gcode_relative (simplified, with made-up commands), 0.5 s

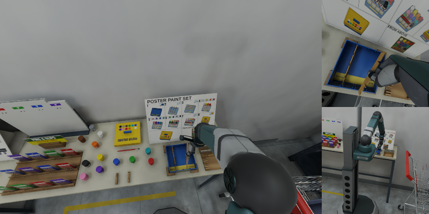R 139 472 69, -26 -58 -77, 32 70 -64, 0, tips 34 54 116, 20 45 120, 5 40 64. Base. Head 83 52. Camera -51 248 825, 8 62 -78, 99 -12 0

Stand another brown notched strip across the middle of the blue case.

G91 G1 X-23.3 Y5.6 Z-1.0 A1.4 B-0.4 C12.9 S0.0
